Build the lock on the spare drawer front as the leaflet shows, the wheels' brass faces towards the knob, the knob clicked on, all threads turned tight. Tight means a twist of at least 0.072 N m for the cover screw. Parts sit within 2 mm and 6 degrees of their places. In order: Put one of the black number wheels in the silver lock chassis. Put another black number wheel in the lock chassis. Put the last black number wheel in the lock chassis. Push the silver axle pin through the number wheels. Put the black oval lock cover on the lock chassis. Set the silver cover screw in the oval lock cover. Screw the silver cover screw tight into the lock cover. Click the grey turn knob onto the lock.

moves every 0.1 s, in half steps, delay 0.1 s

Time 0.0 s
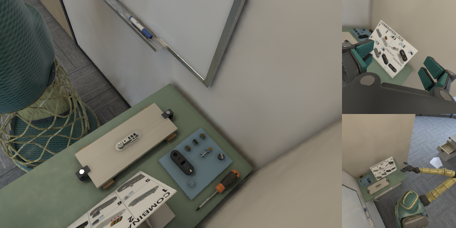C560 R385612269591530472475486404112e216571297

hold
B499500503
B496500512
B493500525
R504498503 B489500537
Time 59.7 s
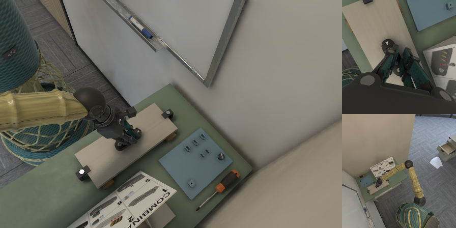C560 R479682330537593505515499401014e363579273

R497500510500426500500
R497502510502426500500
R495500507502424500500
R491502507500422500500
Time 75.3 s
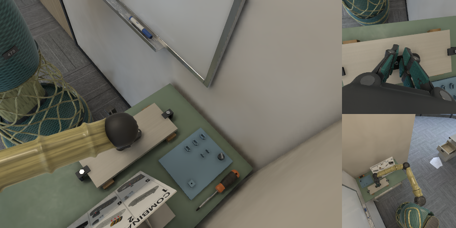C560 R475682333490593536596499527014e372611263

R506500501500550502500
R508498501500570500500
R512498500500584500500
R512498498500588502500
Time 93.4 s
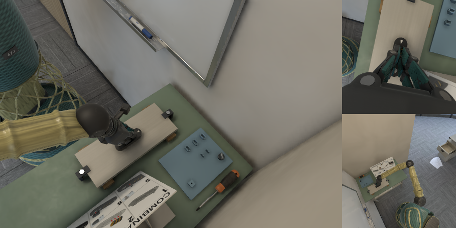C560 R479683331532593520551500414008e362583270

R505500491500572502500
R503500490500572502500
R503500490498568500500
R501498492498558500500e528438573
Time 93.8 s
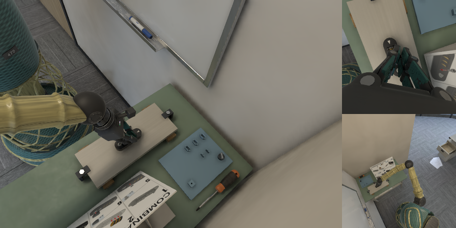C560 R479683329537593500499501400008e367566285

R503498494500534500510e518464545
R502498500500496500506
R501498504500462500500
R499498506500440500500
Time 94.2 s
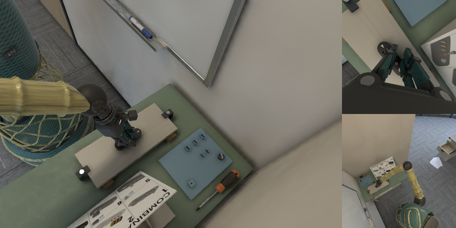C560 R479683328537593495486500401014e367565286

R499500510500430500500
R499500510500428500500
R499500510500428500500
R497500510500428500500
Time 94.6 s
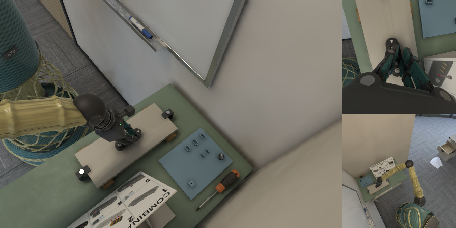C560 R479682330534593514538500408014e362582271

R495502507500426500500
R493502507500422500500
R491502507500420500500
R491502507502416500500
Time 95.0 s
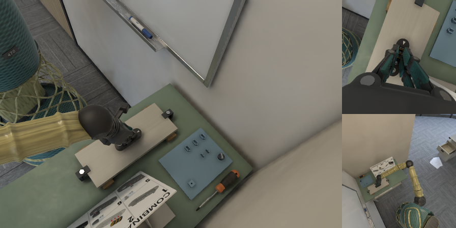C560 R478682332521593530583500444014e362599263

R489502506502410500500
R489502505500412500500
R492502503500426500500
R493500503500448500500
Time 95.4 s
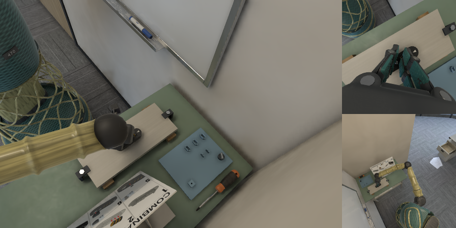C560 R476682333498593538600500506014e369609263

R498500502500476500500
R498500502498494502500
hold
R502500502500500500500
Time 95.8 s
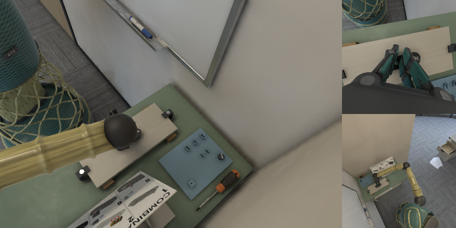C560 R475682333491593537597500522014e371610264

hold
hold
R502500500500524500486
R506500501500550500500
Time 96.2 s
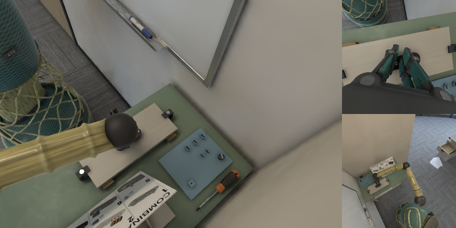C560 R475683333492593537598500520014e370610263

R508498499500570500500
R512498498500584500500e466452499
R511498495500588500500
R511498494500586500500
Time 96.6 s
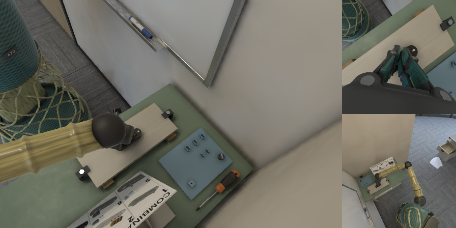C560 R477683333514592536594500465008e363601262

R509498491500582502500
R509498491500578502500
R507498491500574502500
R505498491500572500500
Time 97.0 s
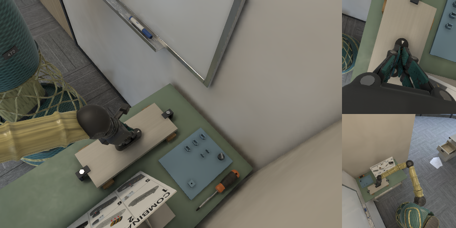C560 R479683331531593521556500417008e361585269

R503498490500572502500
R503498490500572502500
R501496490500572502500
R501496492500562500500
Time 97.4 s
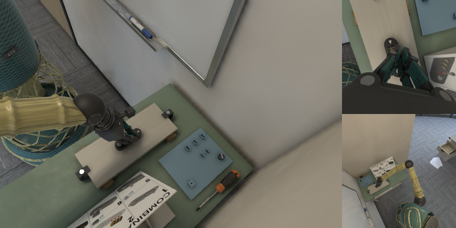C560 R479683329538593502504501400008e366567284

R499496494500546500510
R500496498500512500506
R499496504500474502500
R499500506500448502500
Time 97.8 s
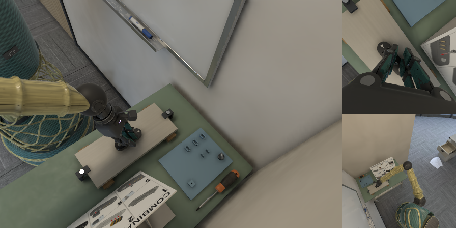C560 R479683328537593494483500402014e367564287

R501500508500434500500
R501500510500428500500
R499500510500428500500
R497502510500428500500
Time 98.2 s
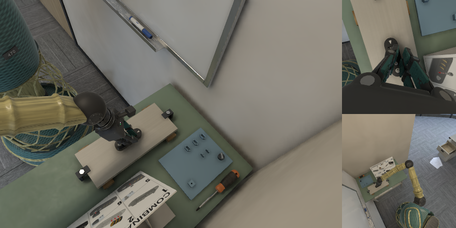C560 R479682330535593512532500405014e362580272

R495500509500426498500
R493502509500424500500
R493502507500420500500
R491502507502416500500
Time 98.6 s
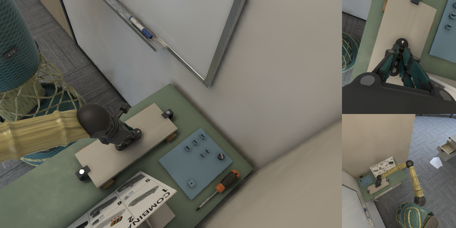C560 R478682332523593529579500438014e362597263

R489502506502414500500
R489502505500414500500
R491502505498422500500
R493500503500438500486
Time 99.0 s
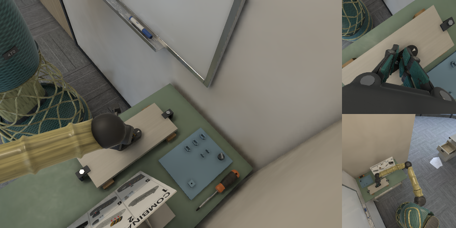C560 R476682333501593538600500498014e368608263

R498500502500480502500
R504500501500528502500e490480501
R508502501500564500500
R512504502500584500500
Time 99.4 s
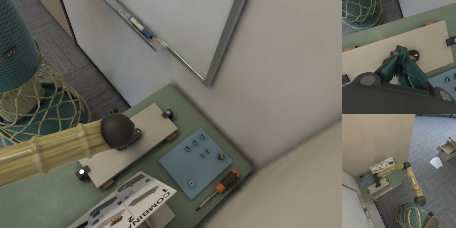C560 R476682333500593538600500500000e367606263

R510504497500590500500
R511502495500588500500
R509502493500584500500
R509502493500580500500
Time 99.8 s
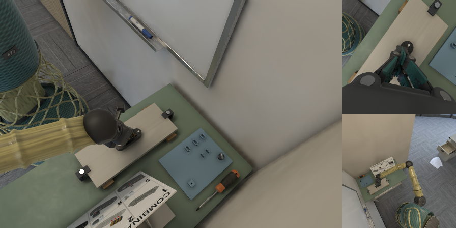C560 R478683332523593529579500438000e362593265

R507502493500576500500
R505500493500572500500
R505500491500572500500
R503500490500572500500
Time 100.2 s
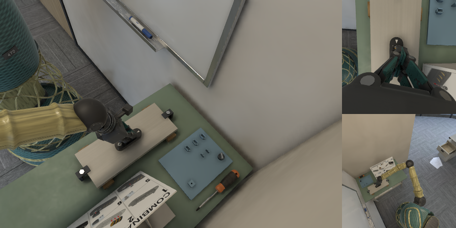C560 R479683330536593512532500405000e363575276

R501502490500572500500
R501500492500562500500e529432577
R501500494500548500510
R500500498500518500508
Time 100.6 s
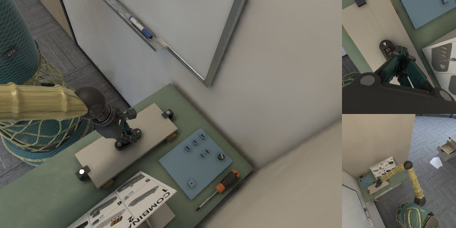C560 R479683328537593494483500401000e369561291

R500498502500482502500
R499502504500454502500
R501500508500438500500
R501498510500432498500
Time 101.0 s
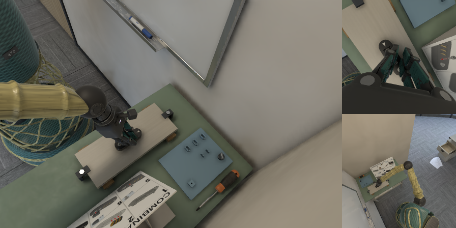C560 R479683329537593500501500400014e365569282

R499500508500432498500
R497502508500432500500
R497502510500430500500
R495500509500428500500
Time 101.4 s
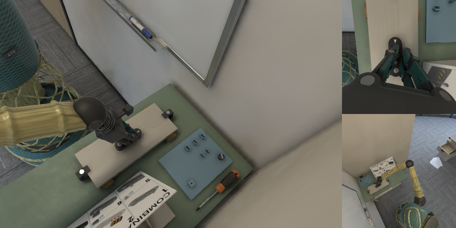C560 R479682331532593519551500414014e361586268

R493502507500428500500
R495502505500436500500
R495502505502452500500
R497500506502472500500
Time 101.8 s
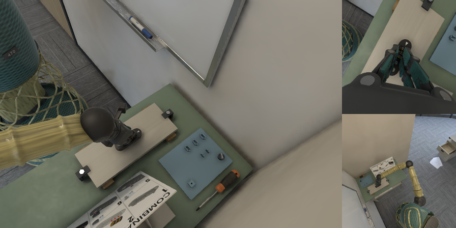C560 R478683332519593532586500450014e363599263

R500498502500490500500
hold
hold
R500500500500518500486
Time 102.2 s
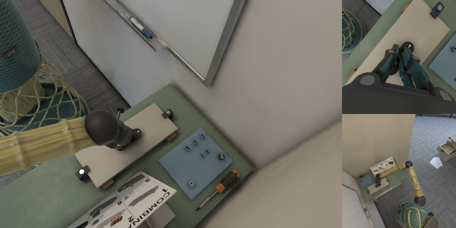C560 R477682332516593534590500457014e363600263

R502502498500536500500
R505500497500554500500
R509500495500568500500e494430527
R507500493500572500500e500418540
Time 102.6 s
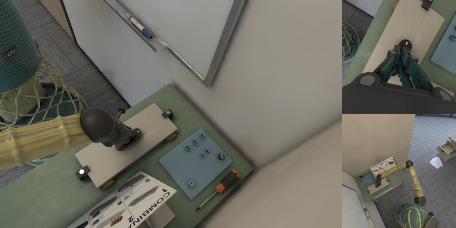C560 R478683332526593527572500430007e361590266

R507500493500570500500
R505500493500568502500
R505500493500568500500
R503500490500570500500
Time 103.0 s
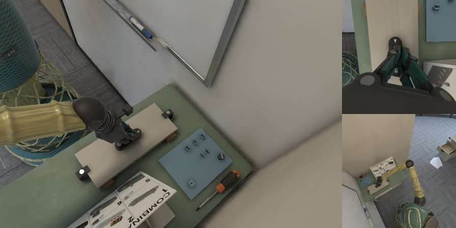C560 R479683330536593510526500403006e364572278

R503500490500568500500
R503500492500556500500
R503502494500540500510
R500500498500508500514
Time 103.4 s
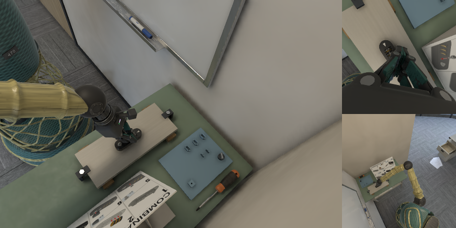C560 R479683328537593493480500402000e369561292

R499498504498476500500
R499502506500452500500
R501500508500438500500
R501498508500434500500
